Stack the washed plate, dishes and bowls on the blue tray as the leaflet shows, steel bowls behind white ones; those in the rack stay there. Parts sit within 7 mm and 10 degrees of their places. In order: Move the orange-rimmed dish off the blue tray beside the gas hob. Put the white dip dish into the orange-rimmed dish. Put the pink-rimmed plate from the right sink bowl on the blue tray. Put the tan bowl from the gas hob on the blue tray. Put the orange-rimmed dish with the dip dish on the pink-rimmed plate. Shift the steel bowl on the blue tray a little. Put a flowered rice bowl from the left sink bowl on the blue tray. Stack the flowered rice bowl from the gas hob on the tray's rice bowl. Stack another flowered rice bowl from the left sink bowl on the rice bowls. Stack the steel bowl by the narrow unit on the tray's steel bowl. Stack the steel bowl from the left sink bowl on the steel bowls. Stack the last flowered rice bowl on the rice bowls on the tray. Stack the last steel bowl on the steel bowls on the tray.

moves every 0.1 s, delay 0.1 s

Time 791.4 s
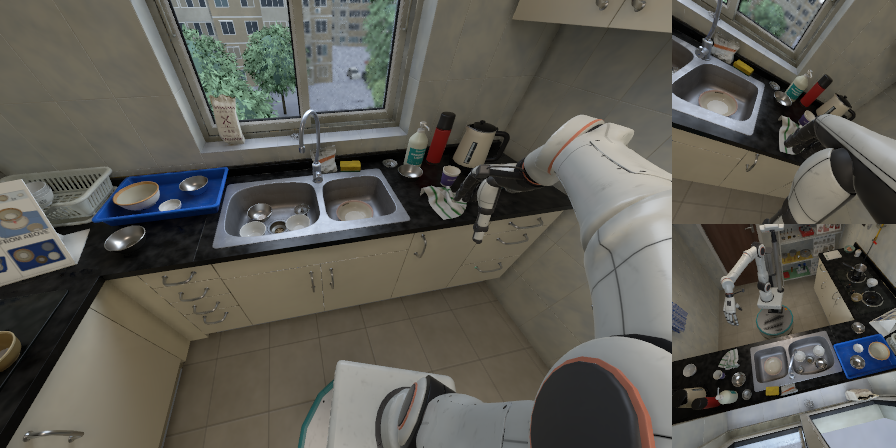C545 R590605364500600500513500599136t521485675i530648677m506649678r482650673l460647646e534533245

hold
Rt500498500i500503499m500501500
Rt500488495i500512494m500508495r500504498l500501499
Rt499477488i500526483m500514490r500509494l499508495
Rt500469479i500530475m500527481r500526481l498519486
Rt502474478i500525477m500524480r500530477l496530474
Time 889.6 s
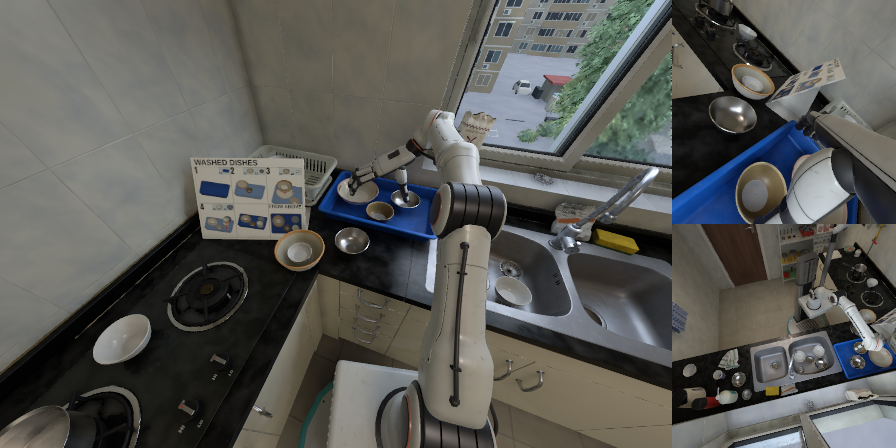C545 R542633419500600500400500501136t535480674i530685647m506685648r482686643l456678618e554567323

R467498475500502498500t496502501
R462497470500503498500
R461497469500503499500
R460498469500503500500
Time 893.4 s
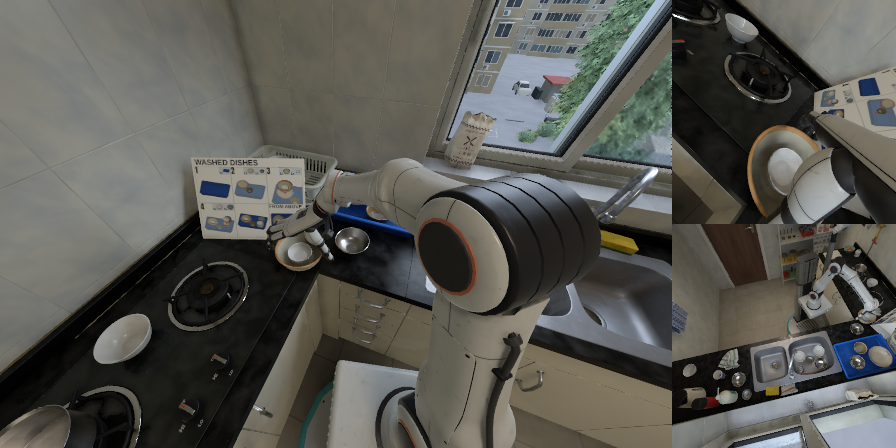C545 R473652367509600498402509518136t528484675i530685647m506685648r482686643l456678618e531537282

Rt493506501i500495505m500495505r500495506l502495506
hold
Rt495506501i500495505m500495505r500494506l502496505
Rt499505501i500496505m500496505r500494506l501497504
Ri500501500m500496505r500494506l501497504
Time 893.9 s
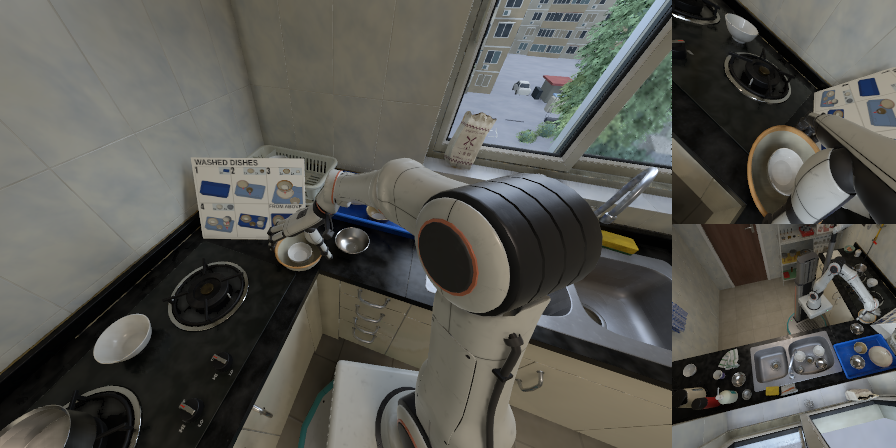C545 R473652367509600498402509518136t521489676i530680652m506680653r482681649l458673624e531537281

Rt500498500m500498502r500494505l501495505
Rt500509502i500495502m500499499r500497502l500499501
Rt500522504i500489506m500496500r500496502
Rt501533504i500486507m500494501r500496502
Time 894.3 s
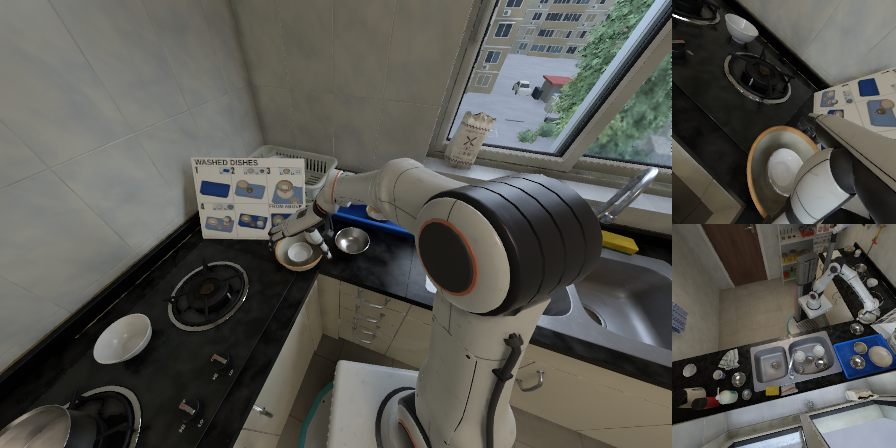C545 R473652367509600499402509518136t521491677i530680653m506678656r482675655l460666631e531537281

Rt500529504m500493502r500495502
Ri499487507
hold
Rr501496502
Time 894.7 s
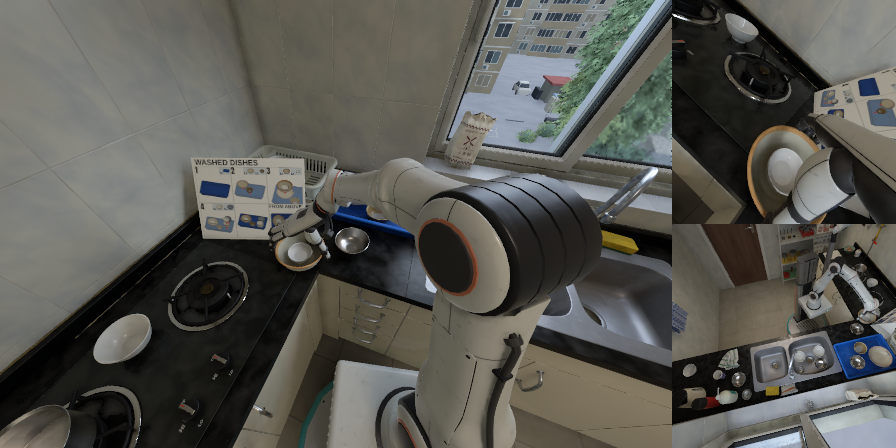C545 R473651367509600498402509518136t521495678i530678654m506677655r482674655l459669629e531537281

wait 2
R501494499
R501489499
R501486500
R500486500
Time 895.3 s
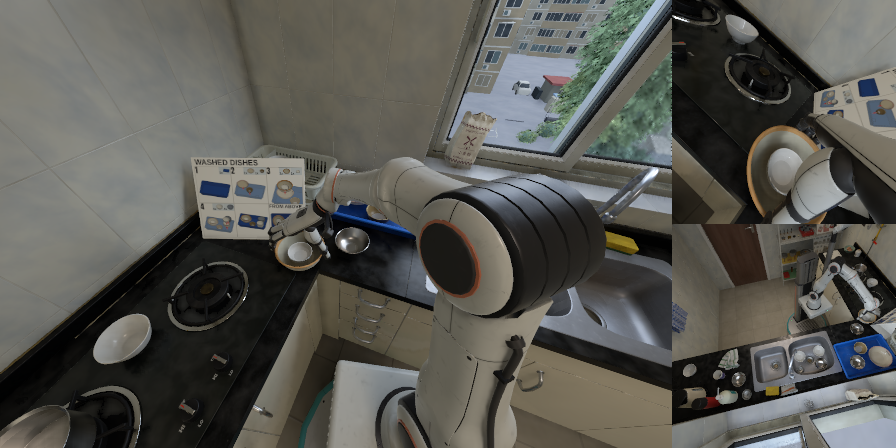C545 R473650367509600498402509518136t522496678i530678654m506677655r482674655l459669629e532537281

R500490500
hold
R501497499
hold
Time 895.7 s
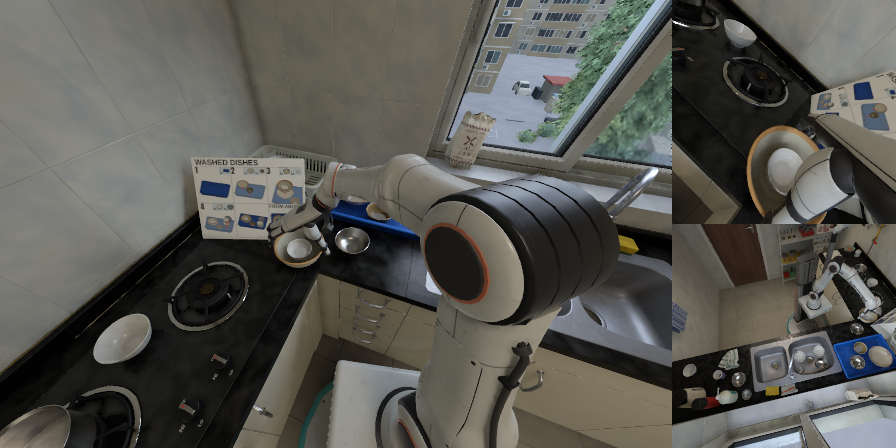C545 R473647367509600498402509518136t522496678i530678654m506677655r482674655l459669629e532536279

R501495499
R502485500t499528503i499488506m500493503
R505473502500501501500
R515465507500504501500
R528464514500507500500
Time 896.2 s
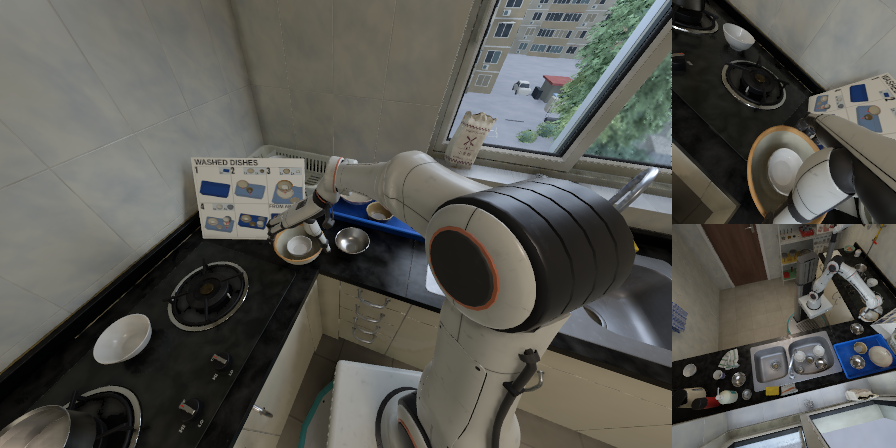C545 R474641367509600498402509519136t521496677i530678654m506677656r482674655l459669629e533535277

R540470521500511500500
R546481524500513500500
R550489525500513500500
R549494526500513500500
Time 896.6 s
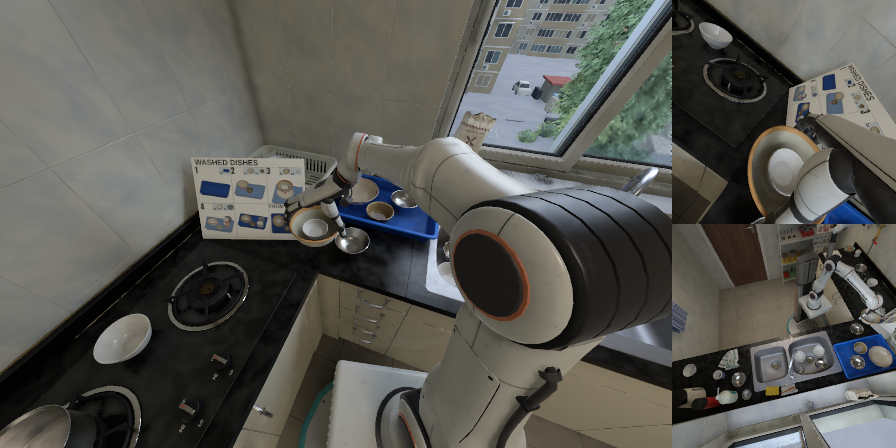C545 R489629376508600497406508533136t521496677i530678654m506677656r482675655l459669629e537535275

R548498530500514499500
R545499534501514499500
R540499538501514499500
R536498543501515499500
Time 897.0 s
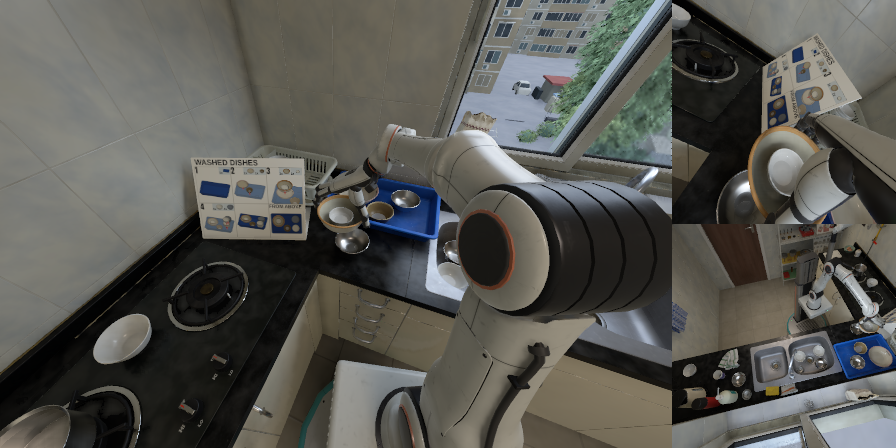C545 R509628388506600495415508551136t521496677i530678654m506677656r482675655l459669629e540536280

R528498548501516499500
R521499552501516499500
R513499554502514499500
R507499555503513499500t501528505i499489506m501492503
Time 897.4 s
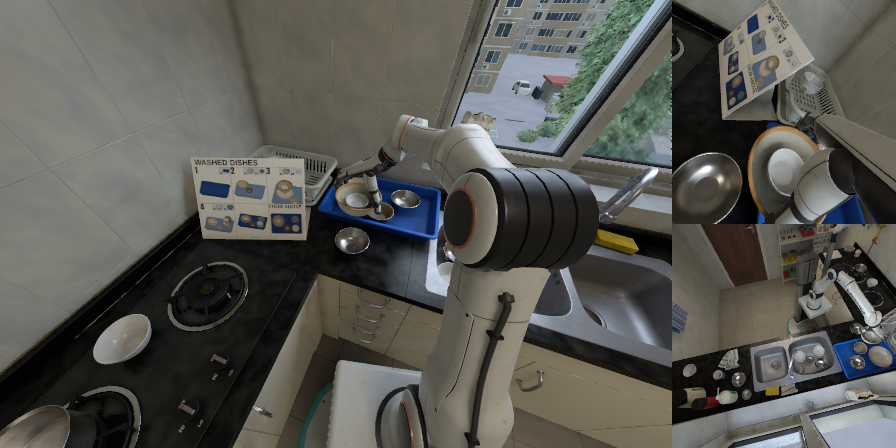C545 R522628409506600492429510570136t521496677i530678654m506677656r482675655l459669629e542541294

R502498555503513500500
R499499555502513500500
R499502555503513500500
R499505551503512500500
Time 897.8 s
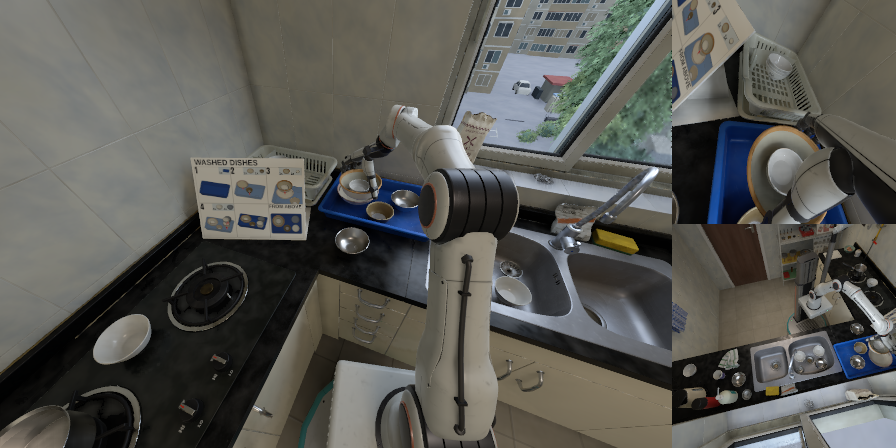C545 R524629433504599490445511583136t522495678i530678654m506677656r482674655l459669629e542553312

R499508539503509500500
R498511526503506499500
R498506512
R499500503
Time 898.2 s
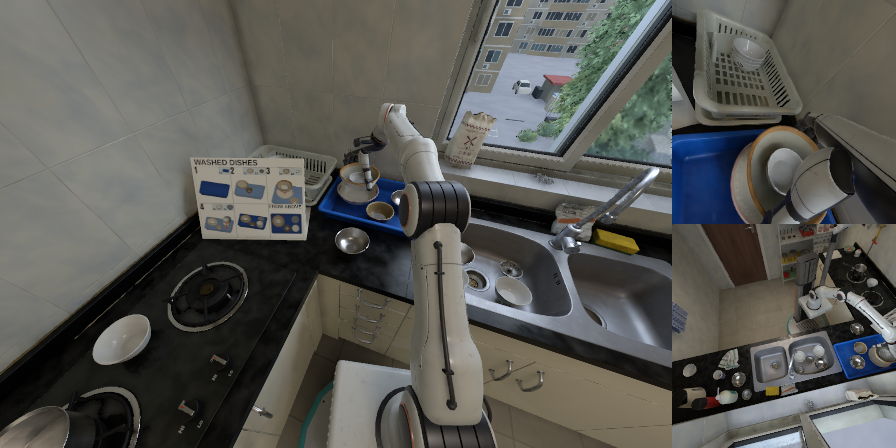C545 R523633450503599490458511590136t522495678i530678654m506677656r482674655l459669629e540568325

hold
hold
hold
Rt499529503i499490505
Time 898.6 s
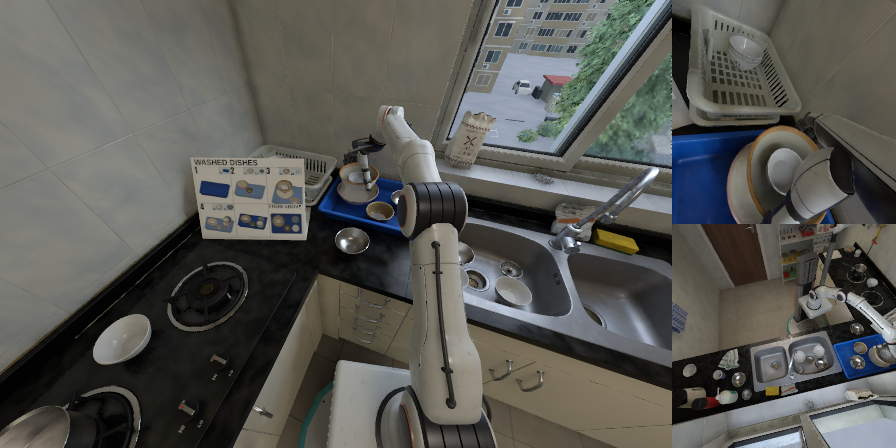C545 R523634451504600492458509590136t522496678i530678654m506677656r482674655l459669629e540568325

R500504499
R499514499499500499500
R499524499498500499500
R499527499
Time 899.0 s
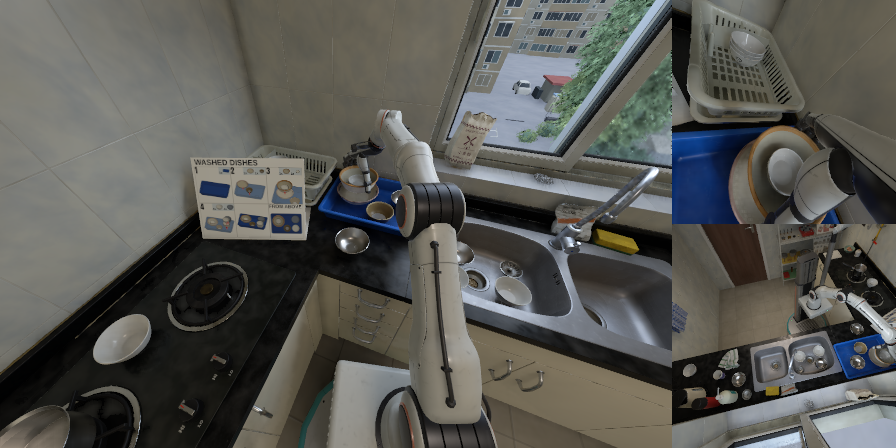C545 R523638451505599490458511590136t521496677i530678653m506678656r482675655l459669629e540568326

R500523499
R500514499
R501505499
R501500499
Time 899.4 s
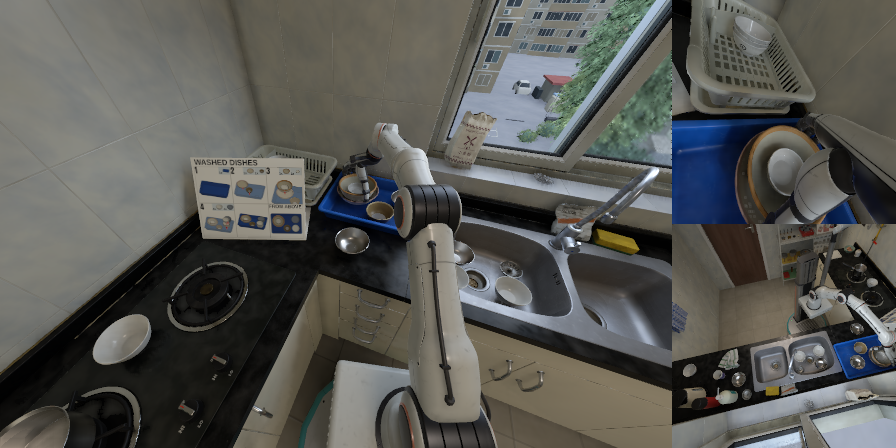C545 R522648451505599489458512590136t521496677i530679653m506678656r482675655l459669629e539570327

hold
hold
R501500499499500500500t500513504i499495503m500496502r501497501l500501499
Rt499500500i500500501m500500501r500500501l500501500
Rt500499499i500501499m500501499r500501499l500501499
